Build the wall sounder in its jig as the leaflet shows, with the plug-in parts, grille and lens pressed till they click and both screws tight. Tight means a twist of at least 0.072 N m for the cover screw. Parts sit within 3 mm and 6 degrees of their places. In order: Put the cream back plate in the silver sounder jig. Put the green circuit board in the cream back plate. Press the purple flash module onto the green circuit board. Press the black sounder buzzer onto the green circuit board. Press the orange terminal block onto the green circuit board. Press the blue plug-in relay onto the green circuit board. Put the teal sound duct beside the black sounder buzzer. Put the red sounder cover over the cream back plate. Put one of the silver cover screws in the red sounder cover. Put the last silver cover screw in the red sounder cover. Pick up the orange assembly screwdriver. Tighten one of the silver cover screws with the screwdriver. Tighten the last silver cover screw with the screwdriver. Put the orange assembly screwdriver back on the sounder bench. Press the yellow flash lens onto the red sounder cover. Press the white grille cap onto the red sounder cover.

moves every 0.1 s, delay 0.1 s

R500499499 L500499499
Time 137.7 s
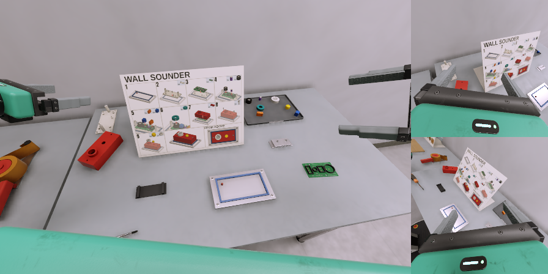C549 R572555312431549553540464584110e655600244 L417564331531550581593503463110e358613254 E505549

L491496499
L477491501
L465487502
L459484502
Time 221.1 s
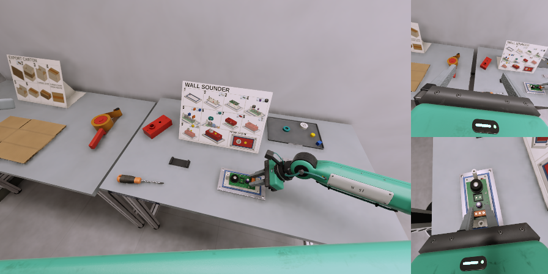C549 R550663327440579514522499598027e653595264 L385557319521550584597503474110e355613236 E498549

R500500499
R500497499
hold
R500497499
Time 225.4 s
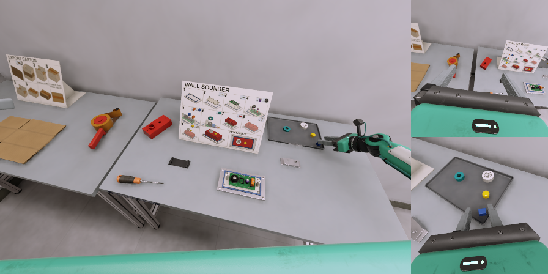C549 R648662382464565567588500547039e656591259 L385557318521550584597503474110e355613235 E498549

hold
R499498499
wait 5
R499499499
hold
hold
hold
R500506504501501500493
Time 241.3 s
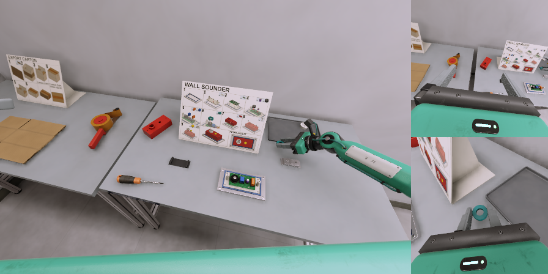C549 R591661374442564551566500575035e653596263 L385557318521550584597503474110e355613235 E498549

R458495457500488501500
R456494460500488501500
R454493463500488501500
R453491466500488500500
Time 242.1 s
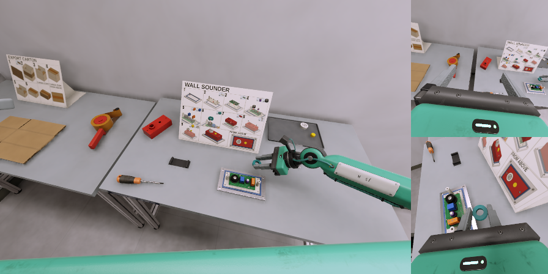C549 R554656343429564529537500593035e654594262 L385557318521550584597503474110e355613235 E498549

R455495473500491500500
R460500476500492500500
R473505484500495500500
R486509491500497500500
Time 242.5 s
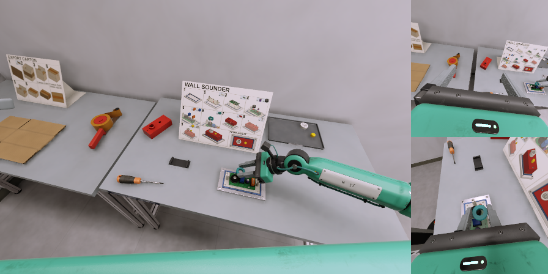C549 R535655332426564519525500597035e649600267 L385557318521550584597503474110e355613235 E498549

R496507496
R500503498
hold
hold
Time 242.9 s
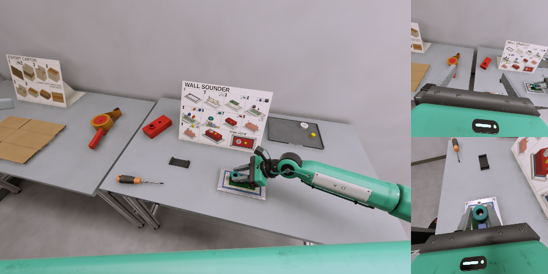C549 R531658330425564517522500597035e647603269 L385557318521550584597503474110e355613235 E498549

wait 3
R501499500
hold
R501499499
hold
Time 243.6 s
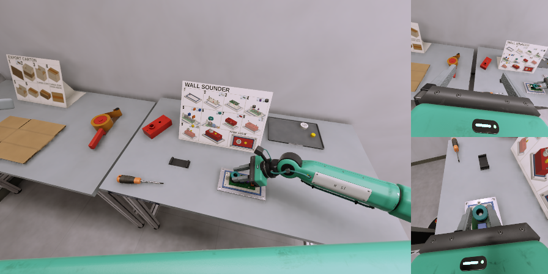C549 R532658330425564517522500597035e647603269 L385557318521550584597503474110e355613235 E498549

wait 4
R500501499
R500503499
R500505499499500500500
R501505499
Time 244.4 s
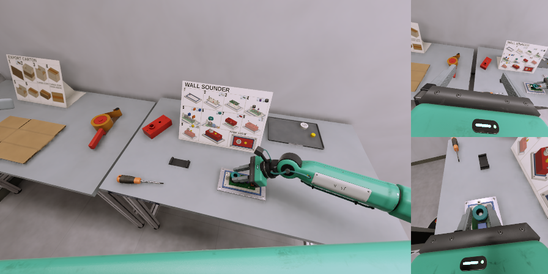C549 R531658330425564517522500597035e647604268 L385557318521550584597503474110e355613235 E498549

R501506499
R500506499
hold
hold
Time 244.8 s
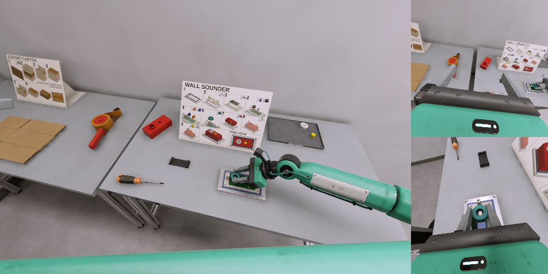C549 R532661330425564517522500597035e647605268 L385557318521550584597503474110e355613235 E498549

hold
R500503499500500500513
hold
hold
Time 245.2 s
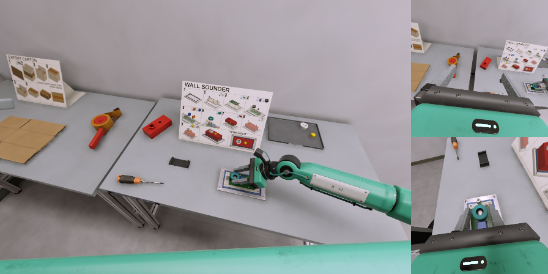C549 R532661330425564517522500597048e647605268 L385557318521550584597503474110e355613235 E498549

hold
hold
hold
hold
R501491499 L506510509500501500478
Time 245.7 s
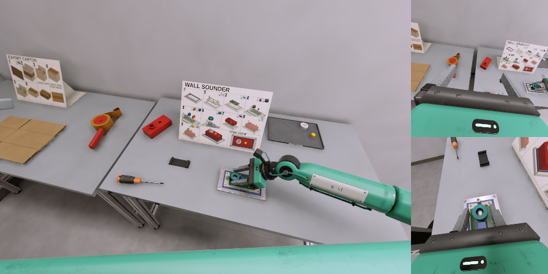C549 R532662330425564517522500597048e647605268 L385557318521550584597503474110e355613235 E498549

R502483500 L512521520499502500500
R510474507 L517531529498503500500
R520470514 L519536534498504501500
R528471518 L521538535499505501500
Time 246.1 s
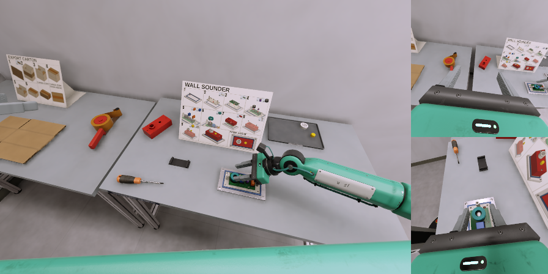C549 R534654332425564517523500597048e648602268 L390567328524551582596502471088e357615235 E498549

R532475520 L522538535499505500500
R530480520 L521538536498505500500
R526483518 L521538536498505501500e511511516
R519488512 L521538536499505501500e513513519
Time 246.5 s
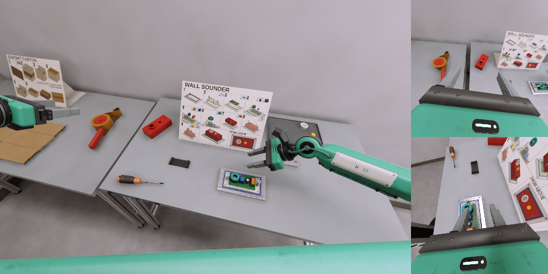C549 R546644340425564517522500597048e652594266 L398583344529554579593502464088e360619238 E498549

R512492507 L521539536498506501500e515514521
R505496503 L520539536498506501500e516512522
R502498501 L520538536498505500500
R500500499500500499500 L521538535498505500500
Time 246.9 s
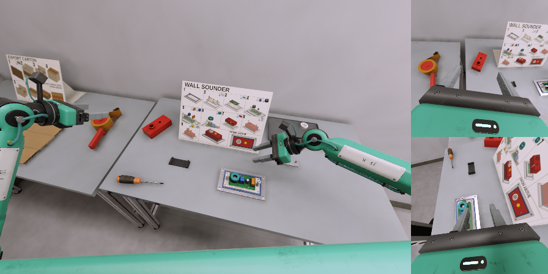C549 R551641343425564517522500598048e654592265 L407599359535556575590502456088e365624246 E498549

L521539536498506501500
L521539536498506501500
L520538536499505501500
L520538536499505501500e525510528
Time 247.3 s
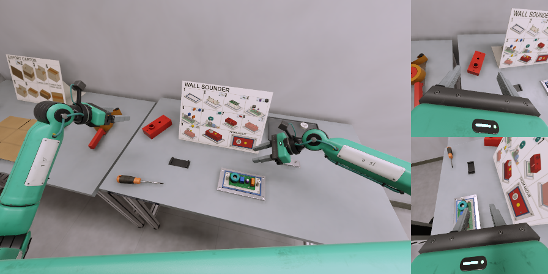C549 R551641343426565517522500597048e653592266 L415616375541559569586501449088e373628256 E498549

L520538535498505501500e527508529
L521538536498505501500e527505530
L521538536498505501500e527502531
L520538536499505501500e528501531
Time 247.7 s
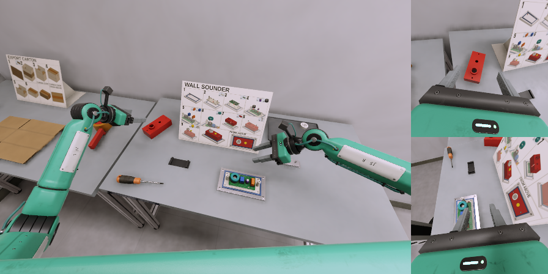C549 R551641343426565517522500597048e653591265 L424632391545562565582500443088e383631268 E498549

L519537536499505501500e529498532
L518535534499504501500e529496531
L516530529499503501500
L512522521499502501500
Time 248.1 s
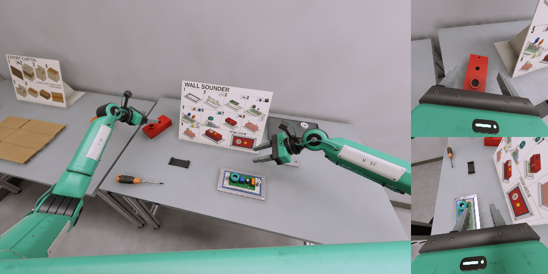C549 R551641343426565517522500597048e653591265 L432648406549563560578500437088e394631280 E498549

L508514514
L503506506500501500500
hold
L499499499
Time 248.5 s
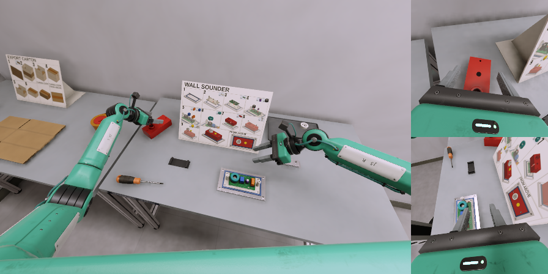C549 R551641343425564517522500597048e653591265 L435653412550564558576500435088e400629286 E498549

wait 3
R499499499
hold
R498499498
hold
R499499499
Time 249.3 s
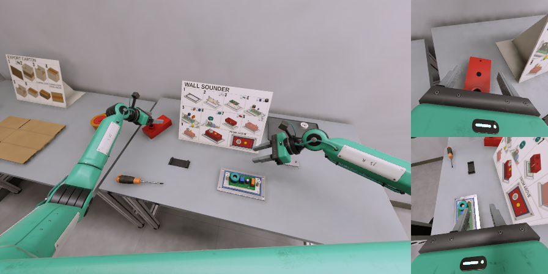C549 R551641343425565517522500597048e653591265 L435653412550564558576500435088e400629287 E498549

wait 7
L499499499
hold
hold
hold
L502506501501499500494
L505514502
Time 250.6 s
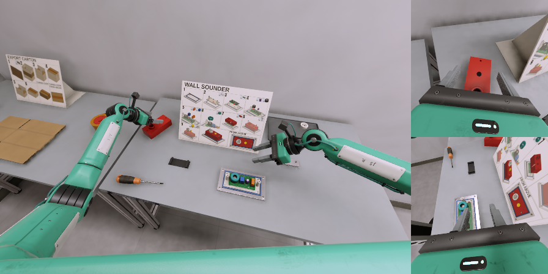C549 R550641343425564517522500597048e653592265 L434653412550564559576500436088e400629287 E498549

L505517501
L502514500
L500512499
L499512498
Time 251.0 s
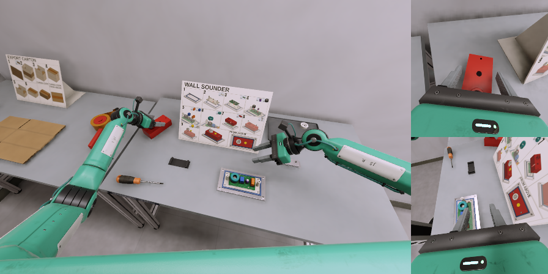C549 R550641343425564517522500597048e653591265 L436660413549564559577500436082e402630287 E498549

L499512499
L500511499
L500507499
hold
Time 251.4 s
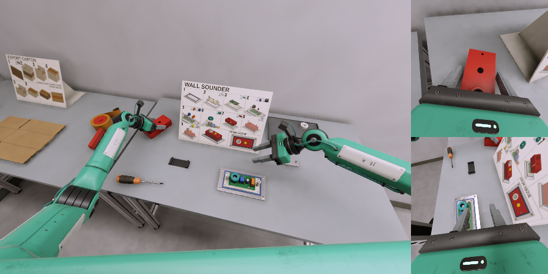C549 R550641343425564517522500597048e653592265 L436665413549564559577500436082e404631286 E498549

hold
L499498498500500500460
L499499499500500500460
L499499499500500500460
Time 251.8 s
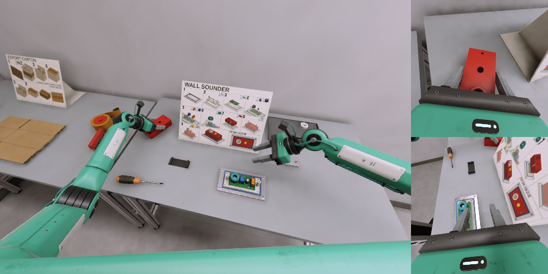C549 R550641343425564517522500597048e653592265 L436666413549564559577500436070e404631286 E498549

L500499499500500500490
L500499499500500500490
L500499499500500500490
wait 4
R512499499 L499491499
R524499500 L500483496500501500500
R526499500 L501475482500504500500e490502491
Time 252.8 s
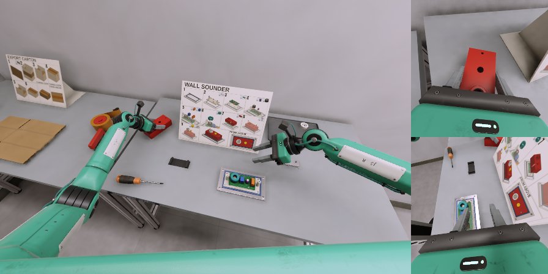C549 R552641343425564517522500598048e654591264 L436665413549564559577500436070e404631286 E498549

R518499499 L502475465500507500500e483508479
R509499499 L502480452500509499500e478511470
L503486446500510499500e476511466
L505490443500511499500e477509464
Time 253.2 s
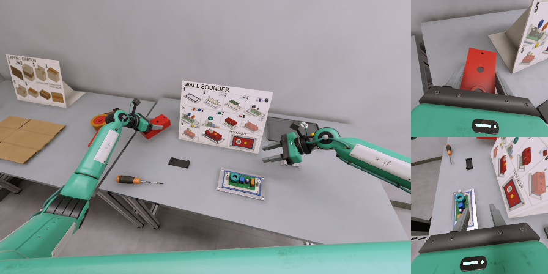C549 R560641343425564517522500598048e656588261 L437655401554564555571501430070e396633278 E498549

L509491442500512500500e479507466
L516491444500513500500e483505469
L523491447499513499500e488505474
L530491451499513499500
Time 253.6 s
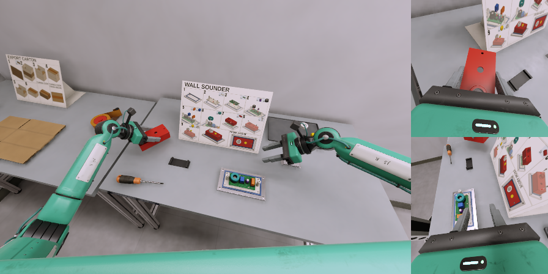C549 R560641344425564517522500598048e656588261 L442652377561564546559501419070e387637263 E498549

L536492454500513499500
L543492459500513500500
L547493463499513500500
L549492468499513499500e515507506
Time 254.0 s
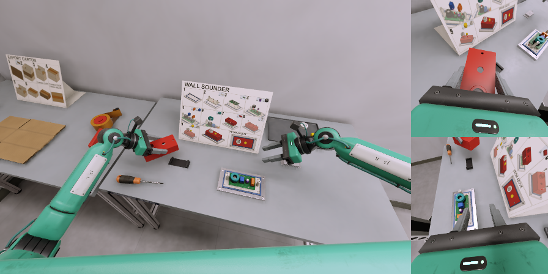C549 R560641344425564517522500598048e656588261 L456649359569564534544501410070e386639256 E498549

L550492471500513499500e519508509
L551493472500513500500e520507512
L551493473500513500500e521506514
L551493473500513499500e523506515
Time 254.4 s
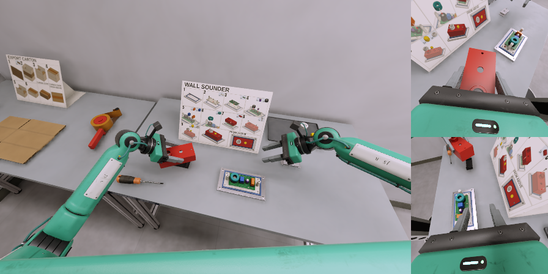C549 R560641344425564517522500598048e656588261 L477646346574564520526500404070e392642259 E498549

L550493473500513499500e525506516
L550493472500512500500e527505516
L550492472500512500500e529504517
L549492473500512500500e530503517
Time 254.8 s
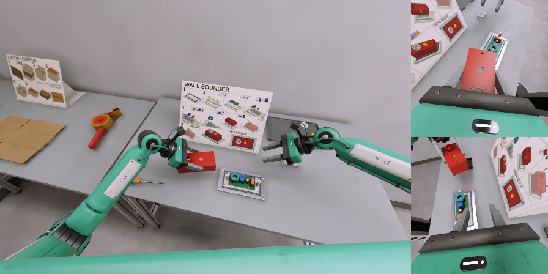C549 R560641344425564517522500598048e656588261 L499644335576564506508500400070e402644265 E498549

L549493473500512500500e532503516
L549493474500511500500e534502515
L548494473500510499500e535502513
L544498475500509499500e532502510
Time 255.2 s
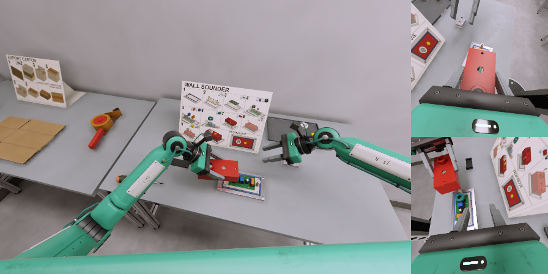C549 R560641344425564517522500598048e656588261 L521642325576564493491500400070e415646272 E498549

L539503478500508500500e529502507
L526507485500505500500
L513509492500503500500
L502507497
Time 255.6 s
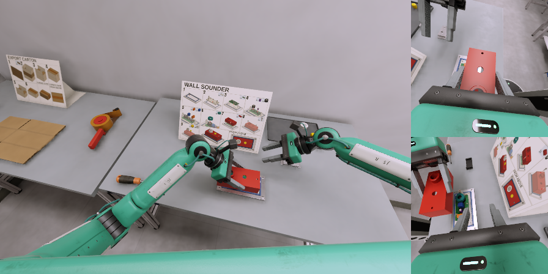C549 R560641344425564517522500598048e655588261 L537643316575564484480500402070e427646275 E498549

L499502498
hold
hold
R500499499
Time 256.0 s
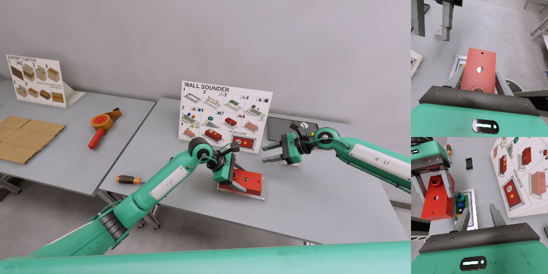C549 R560641344425564517522500598048e656588261 L538645316575564484479500402070e427647274 E498549

hold
hold
hold
L506504508
L513509518501500500500
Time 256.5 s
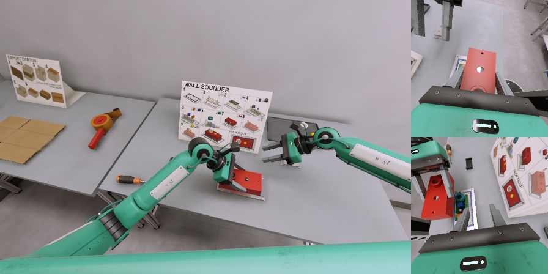C549 R560641344425564517522500598048e656588261 L538645316575564484479500402070e427647274 E498549

L516512521
L513513518501500500500
L507516510501500500500
L502518504
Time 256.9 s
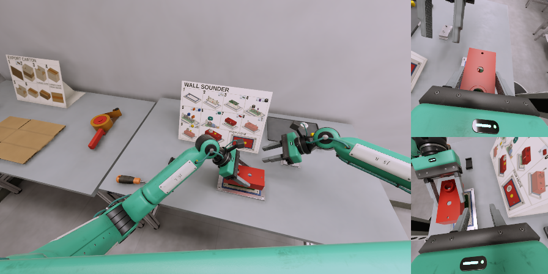C549 R560641344425564517522500598048e655588261 L544650323575565484478500402070e433645278 E498549

L499519500e503505493
L498519499
L499515499
L499511499
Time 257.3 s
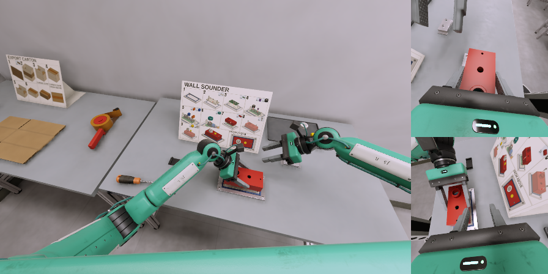C549 R560641344425564517522500598048e656588261 L545658325575564484478501402070e434646276 E498549

L499508499
L499507499
hold
L499505499
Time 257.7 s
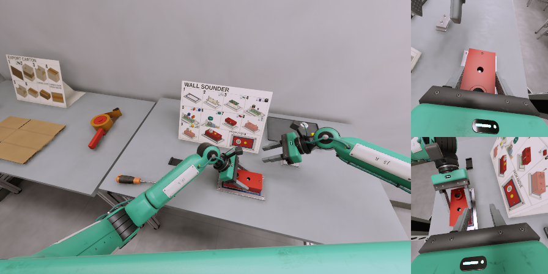C549 R560641344425564517522500598048e656588261 L545661325576563484478501402070e434647275 E498549

hold
hold
L499504499501500502511
hold
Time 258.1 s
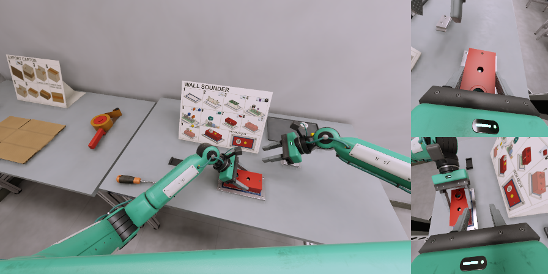C549 R560641344425564517522500598048e656588261 L545662325576563484478501402070e434647275 E498549

hold
hold
L499498498
hold
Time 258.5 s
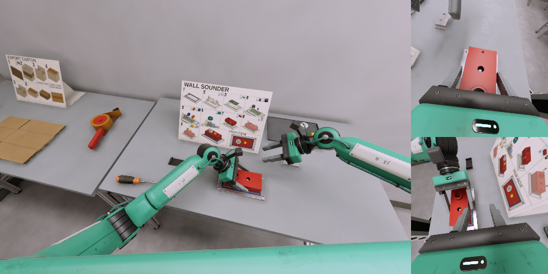C549 R560641344425564517522500598048e656588261 L545663325575564484478501402081e433647275 E498549

hold
hold
R506503501500505499479 L499493499
R513507504499510498500 L499485499
R519510505499514496500 L499477499
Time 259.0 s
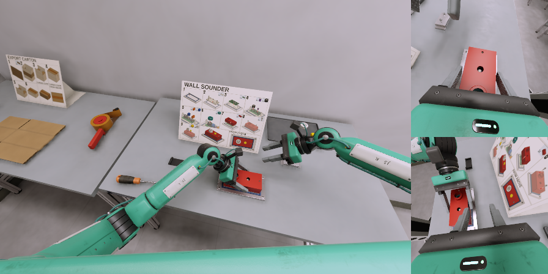C549 R561641344426565519525500597038e656587260 L545662325575564484478501402081e433647275 E498549

R521511506498517495500 L496473499
R522511507498518495500 L481476499e489497503
R521511506498518496500 L463483498e475499496
R520510506498518496500 L452493497e465501491
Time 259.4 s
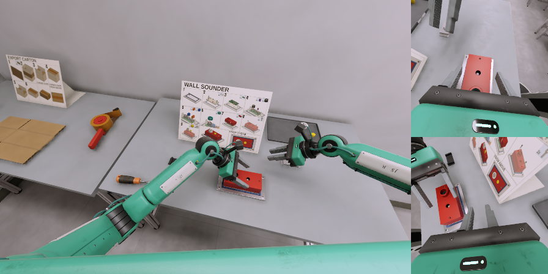C549 R570647347436570533546501589027e658583257 L542652325575565484478501402081e431645277 E498549

R519510505497518496500 L448500497e462501487
R520509505497518496500 L448505497
R521509505497519496500 L450506497
R521510505496519496500 L454506497
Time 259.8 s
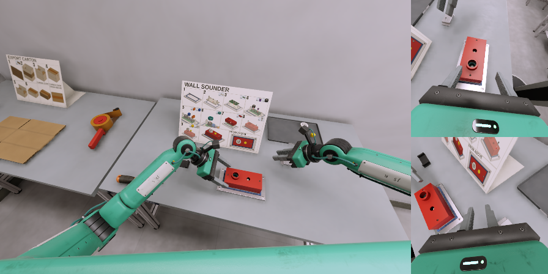C549 R579651350451574545568500573027e659581255 L521652324575564485479502402081e415646272 E498549

R521511505496519497500 L460505498
R521511505496519497500 L471503498e482498490
R522511504496518497500e499503502 L481502498
R522511503496517498500 L491501498
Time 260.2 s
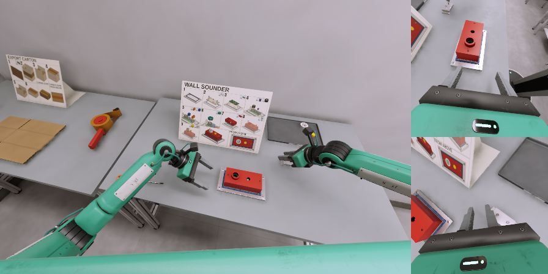C549 R589656353468579552585500552027e659582254 L505654323575564484478501402081e403644266 E498549

R520509503496515498500 L496500499
R514507502497511498500
R510504502498507499500
R505502500
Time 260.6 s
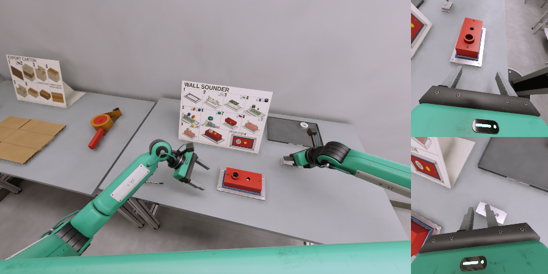C549 R597660354481582553595500533027e659583255 L502654323575564484478501402081e401644264 E498549

hold
hold
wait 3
R498498499
hold
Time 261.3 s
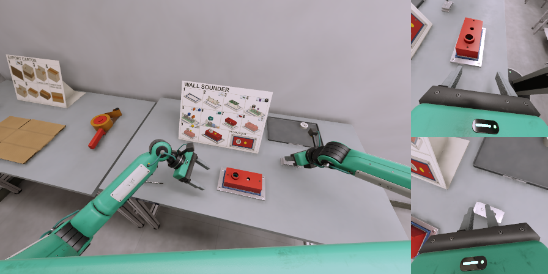C549 R598661355483583553595500530027e659583254 L502654323575564484478501402081e401644264 E498549

hold
hold
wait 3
R500506503501501500494
R502513507502501500500
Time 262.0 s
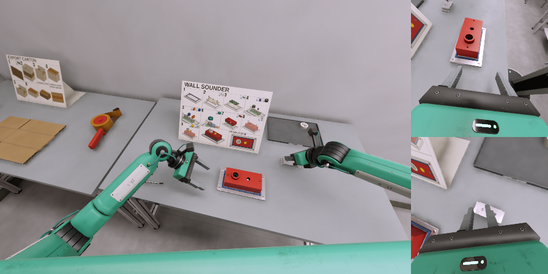C549 R598661355483583553595500530027e659583255 L502654323575564484478501402081e401644264 E498549

R501515505
R501512502
R499506499
hold
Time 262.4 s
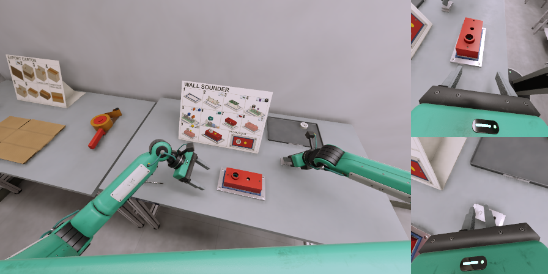C549 R599667357483582555596500529021e657587256 L502654323575564484478501402081e401644264 E498549

hold
R500499499500500500479
hold
hold
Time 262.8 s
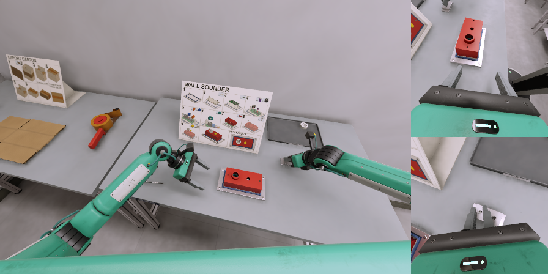C549 R599667357483582555596500529008e657588256 L502654323575564484478501402081e401644264 E498549

R499498499
hold
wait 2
R499490499
R496481499500498500500
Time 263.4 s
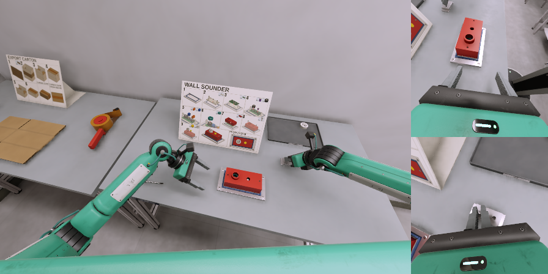C549 R599667357483582554596500529008e657587256 L502654323575564484478501402081e401644264 E498549

R483474494500494500500
R468473489500489500500
R456476486500485499500
R449482483500482500500
